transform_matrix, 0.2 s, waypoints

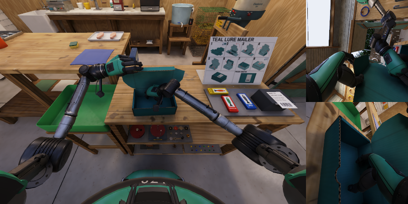R 527 -10 18, 28 -15 -95, 54 84 3, 77, tips 15 2 125, 24 94 125, 6 93 126, -10 40 66, -21 39 59. L 545 73 222, 49 -82 -30, 49 55 -68, 36, tips 19 -26 123, 22 -77 125, 6 -77 125, -10 -40 65, -21 -39 58. Base. Head 0 46. Camera 111 -1 497, 64 0 -77, 0 -100 0
right matrix: -0.796 0.538 0.277 0.527 0.518 0.842 -0.147 -0.010 -0.312 0.026 -0.950 0.018; gripper: 0.077; thumb: 0.015 0.002 0.125; index: 0.024 0.094 0.125; middle: 0.006 0.093 0.126; ring: -0.010 0.040 0.066; little: -0.021 0.039 0.059
left matrix: -0.716 0.493 0.494 0.545 -0.187 0.545 -0.817 0.073 -0.672 -0.677 -0.298 0.222; gripper: 0.036; thumb: 0.019 -0.026 0.123; index: 0.022 -0.077 0.125; middle: 0.006 -0.077 0.125; ring: -0.010 -0.040 0.065; little: -0.021 -0.039 0.058
base: 0.000 0.000 0.000
head: -0.002 0.798

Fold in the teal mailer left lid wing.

right matrix: -0.805 0.534 0.259 0.526 0.508 0.846 -0.163 -0.010 -0.306 0.000 -0.952 0.006; gripper: 0.080; thumb: 0.015 0.001 0.125; index: 0.029 0.099 0.125; ring: -0.010 0.040 0.065
left matrix: -0.623 0.576 0.530 0.546 -0.165 0.565 -0.809 0.074 -0.765 -0.591 -0.257 0.213; gripper: 0.047; thumb: 0.012 -0.013 0.125; index: 0.024 -0.074 0.125; middle: 0.006 -0.075 0.125; ring: -0.010 -0.041 0.065; little: -0.021 -0.039 0.059
